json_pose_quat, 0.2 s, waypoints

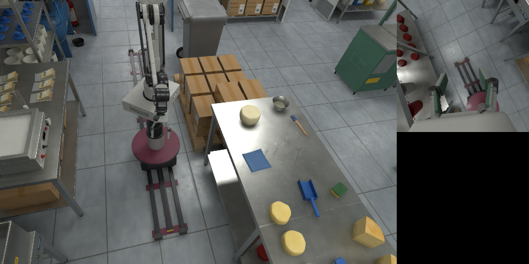R 351 -478 1138, 17 -42 -89, -93 -37 0, 78. Base. Camera 828 -1245 2308, -19 60 -78, 91 41 8
{"arm": {"position": [0.351, -0.478, 1.138], "rotation": [0.131, 0.806, -0.545, 0.193], "gripper": 0.078}, "base": [0.000, 0.000, 0.000]}

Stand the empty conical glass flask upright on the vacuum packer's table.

{"arm": {"position": [0.350, -0.478, 1.138], "rotation": [0.129, 0.806, -0.544, 0.195]}, "base": [0.034, -0.042, 0.119]}
